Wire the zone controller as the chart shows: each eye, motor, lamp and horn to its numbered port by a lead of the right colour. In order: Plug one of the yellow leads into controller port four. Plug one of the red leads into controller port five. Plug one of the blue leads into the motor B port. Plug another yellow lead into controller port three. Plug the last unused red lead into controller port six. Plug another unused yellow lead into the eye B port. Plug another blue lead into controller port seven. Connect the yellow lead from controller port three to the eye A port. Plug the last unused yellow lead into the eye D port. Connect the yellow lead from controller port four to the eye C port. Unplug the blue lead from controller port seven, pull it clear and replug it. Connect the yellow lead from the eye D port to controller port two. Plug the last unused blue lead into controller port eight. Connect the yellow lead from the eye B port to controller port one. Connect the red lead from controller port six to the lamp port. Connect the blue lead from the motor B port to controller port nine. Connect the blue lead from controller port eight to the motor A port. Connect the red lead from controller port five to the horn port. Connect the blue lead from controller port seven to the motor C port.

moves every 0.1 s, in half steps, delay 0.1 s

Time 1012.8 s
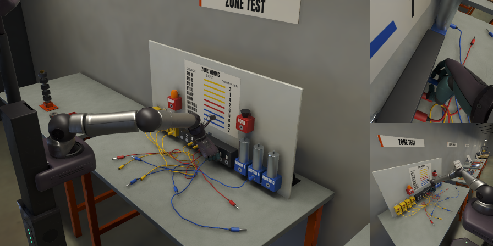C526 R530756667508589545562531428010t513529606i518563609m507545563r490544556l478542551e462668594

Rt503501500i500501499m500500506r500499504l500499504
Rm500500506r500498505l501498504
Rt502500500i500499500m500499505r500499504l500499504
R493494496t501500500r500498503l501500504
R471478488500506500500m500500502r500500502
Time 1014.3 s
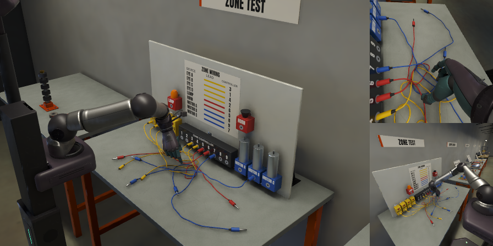C526 R485747658536590523495527404047t516505624i515590625m507544574r490540566l479539560e459653597

R355514483492578503500
R358518486493574505500t499499500
R366524485495566506500
R386532487496550504500
R409536488497536503500e508538515
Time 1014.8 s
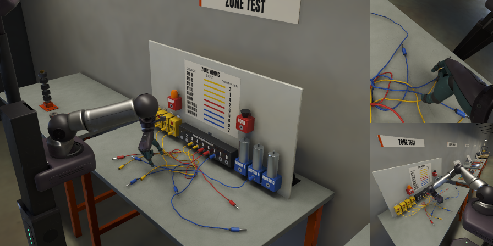C526 R457751654540591499447523418049t515503624i515591626m507544574r490540566l479539560e461658603

R442530493
hold
R489508498
R499504499
R504510504
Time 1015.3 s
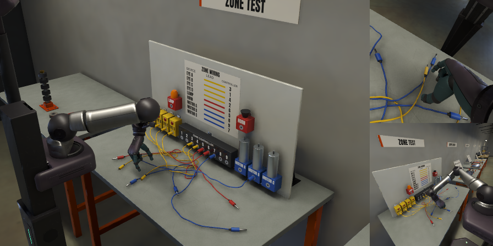C526 R448755653539592493438521425049t515503624i515591626m507544574r490540566l479539560e462662605

R510518509
R509526508
R506530505
R501530501
R501528499
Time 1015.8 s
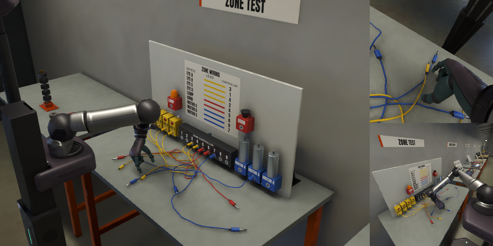C526 R449760654539592493438521425049t515503624i515591626m507544574r490540566l479539560e462666607

R511520491
R524510482
R534502474
R539500471
R539500471
